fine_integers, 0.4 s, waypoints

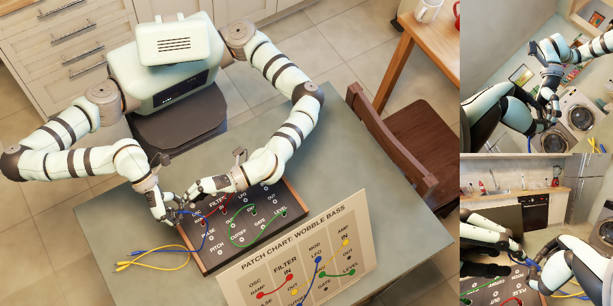R 545 -187 213, 32 62 -72, 80 -59 -15, 0, tips 15 29 91, 16 46 91, 6 38 53. L 536 -157 252, -10 -71 -70, 5 70 -71, 12, tips 13 -22 105, 13 -57 106, 5 -37 63. Base. Camera 988 -278 1414, -40 21 -89, 49 87 -2
54498,-18683,21279,-23087,-10849,-8259,36,1518,2908,9062,1557,4620,9146,557,3787,5285,53638,-15744,25195,-1313,-28249,11838,1193,1284,-2200,10462,1259,-5651,10553,519,-3655,6251,0,0,0

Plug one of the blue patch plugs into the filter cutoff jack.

54512,-18691,21233,-23090,-10850,-8250,0,1611,3519,8769,1666,4083,8814,558,3791,5279,53704,-15693,25187,-1311,-28253,11838,1169,1210,-2181,10465,1236,-5688,10556,509,-3655,6192,7,-51,-3
